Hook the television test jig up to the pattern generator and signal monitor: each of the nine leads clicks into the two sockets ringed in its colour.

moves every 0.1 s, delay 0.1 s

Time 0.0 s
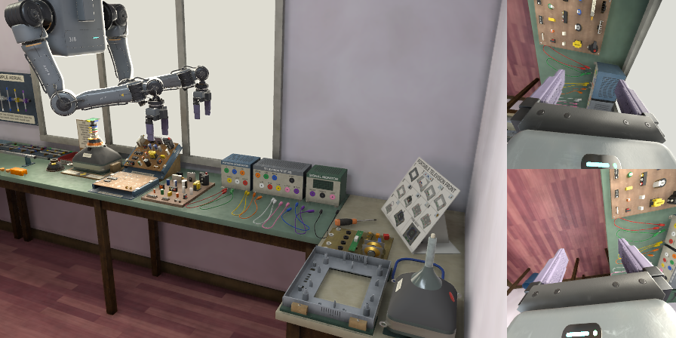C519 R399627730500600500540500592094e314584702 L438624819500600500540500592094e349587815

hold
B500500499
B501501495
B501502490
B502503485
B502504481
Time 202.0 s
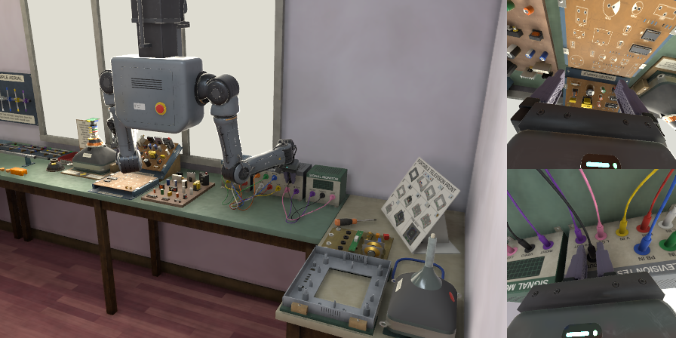C519 R548695778516592536408500540021e485651690 L343676814515592536408500539094e368652722

R492479492
R480473488503500499500
R467472484505500498500
R458475482506500497500
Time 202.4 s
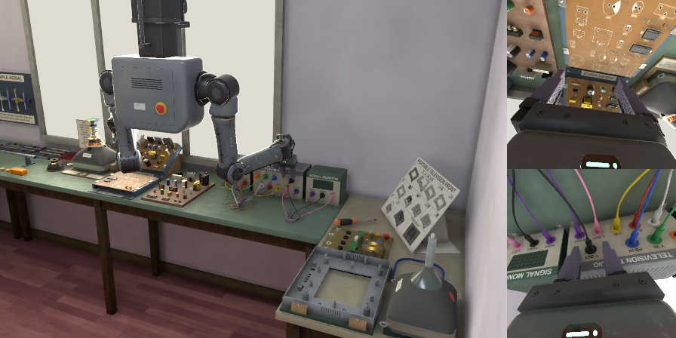C519 R544687775516591538408500540040e477651692 L343676814515592536408500539094e368652722

R456476483507500497500
R456476483507500497500
R456476484507500497500
R460478485507500497500
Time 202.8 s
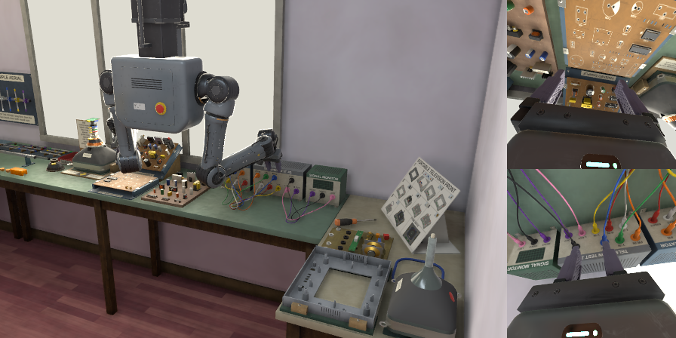C519 R525676767520586546408500540040e459651679 L343676814515592536408500539094e368652722

R464480487507500497500
R471484490505499498500
R479490493503499499500
R487496498
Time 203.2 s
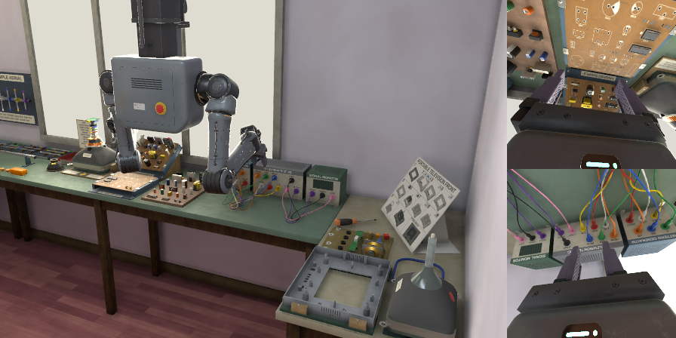C519 R510667761524581554408501540040e472647649 L343677814516592536408500539094e368652722

R496500499501500500500
Re499498497
hold
hold
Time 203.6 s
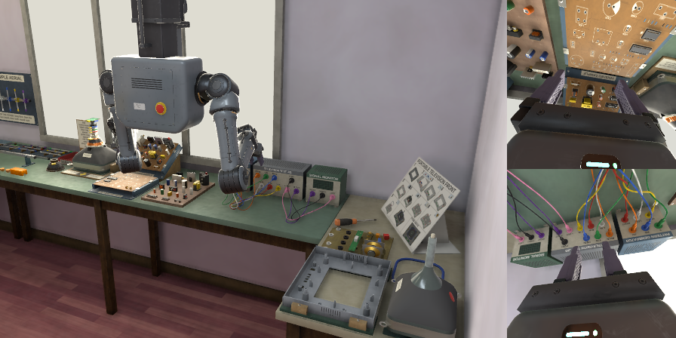C519 R507665760524579556408500540040e483643642 L343676814515592536408500539094e368652722

hold
hold
hold
hold
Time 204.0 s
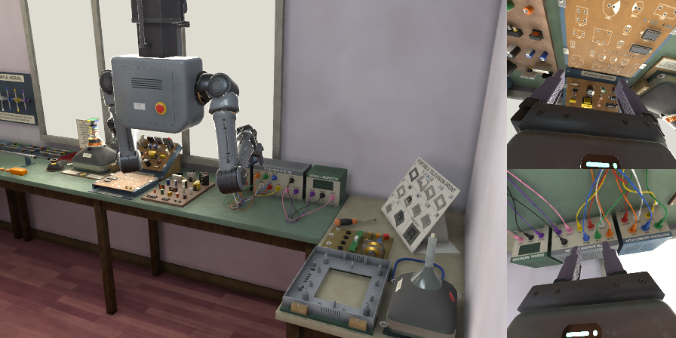C519 R507666760524579556408500540040e483643642 L343676814515592536408500539094e369652722

R500500500
hold
hold
hold
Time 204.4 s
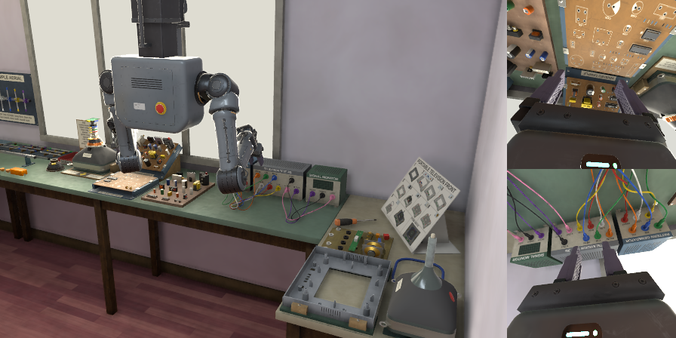C519 R507666760524579556408500540040e483643642 L343676814515592536408500539094e369652722

hold
hold
hold
hold
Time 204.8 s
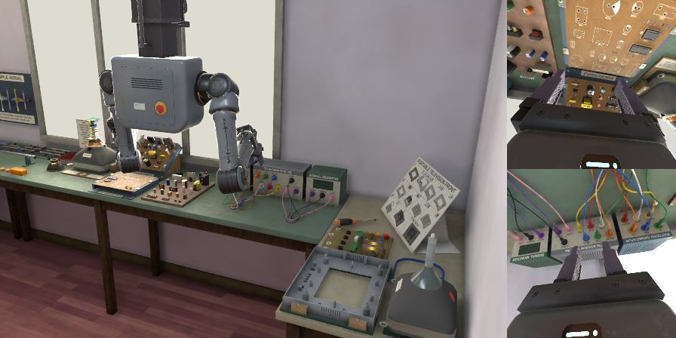C519 R507666760524579556408500540040e483643642 L343676814515592536408500539094e369652722

hold
hold
hold
hold
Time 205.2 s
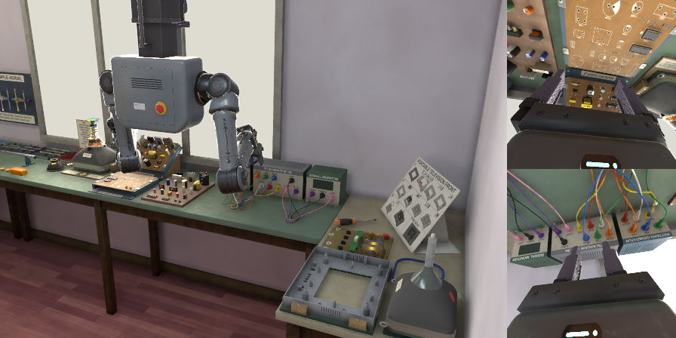C519 R507666760524579556408500540040e483643642 L343676814515592536408500539094e369652722

done
